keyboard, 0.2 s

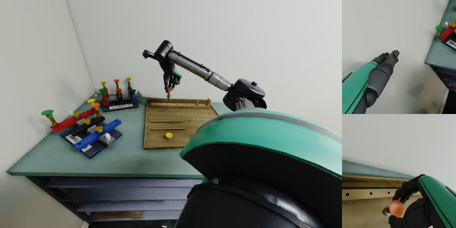R 18 259 599, 1 100 2, 47 -2 88, 26, tips 15 25 124, 24 65 126, 6 66 126, -10 43 56, -22 42 51. L -345 115 0, -1 100 -1, 82 0 -57, 29, tips 55 -104 74, 27 -143 97, 4 -154 102, -18 -145 97, -39 -121 88. Base. Head -55 31. Camera 1305, 6 58 81, 99 -11 0

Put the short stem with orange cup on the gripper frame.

R> a37 r7 s27 q2 x15 L> little 1 2 2
